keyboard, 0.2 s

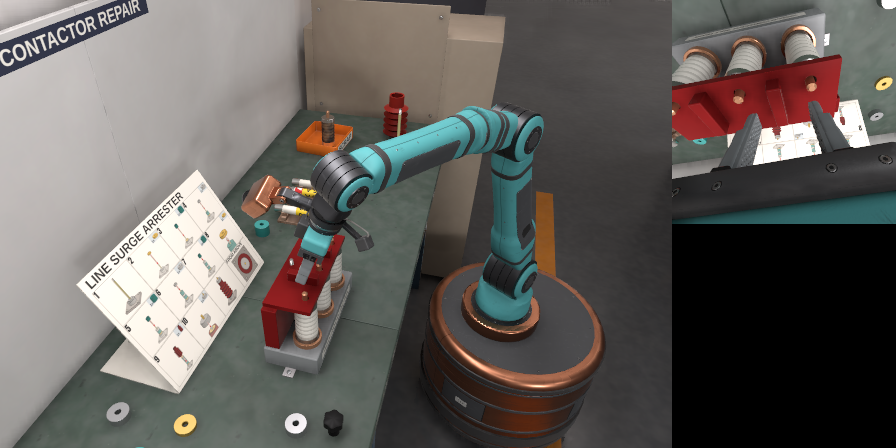R -64 659 740, -31 95 9, -24 1 -97, 55. Camera 878, -1 60 80, 100 1 0

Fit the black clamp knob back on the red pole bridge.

> d15 r3 s38 k4 q8 l2 z7
